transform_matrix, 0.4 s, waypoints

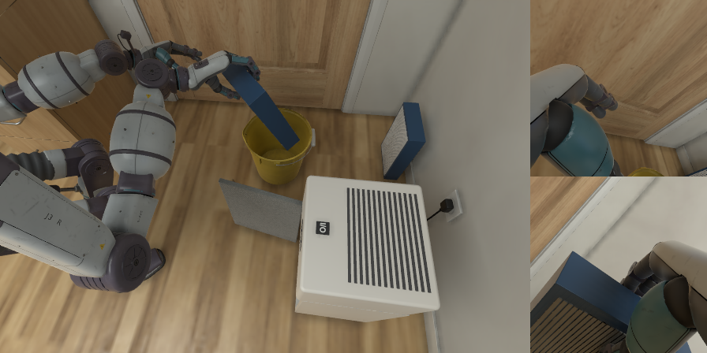R 640 -61 591, 58 -32 -75, 75 -15 64, 58, tips 22 20 154, 29 96 154, 6 100 155. L 594 205 524, 60 -67 -44, -68 -72 17, 119, tips 21 14 152, 30 -130 154, 6 -130 154. Camera 316 -631 1172, 27 42 -87, 79 -61 -4
right matrix: 0.311 0.753 0.579 0.640 0.938 -0.145 -0.315 -0.061 -0.153 0.641 -0.752 0.591; gripper: 0.058; thumb: 0.022 0.020 0.154; index: 0.029 0.096 0.154; middle: 0.006 0.100 0.155
left matrix: 0.427 -0.677 0.600 0.594 -0.194 -0.716 -0.670 0.205 0.883 0.170 -0.437 0.524; gripper: 0.119; thumb: 0.021 0.014 0.152; index: 0.030 -0.130 0.154; middle: 0.006 -0.130 0.154

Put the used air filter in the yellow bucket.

right matrix: 0.128 0.799 0.588 0.652 0.990 -0.066 -0.127 -0.069 -0.063 0.598 -0.799 0.559; gripper: 0.043; thumb: 0.021 0.047 0.149; index: 0.029 0.083 0.152; middle: 0.006 0.092 0.153
left matrix: 0.427 -0.677 0.599 0.594 -0.194 -0.716 -0.670 0.205 0.883 0.170 -0.437 0.524
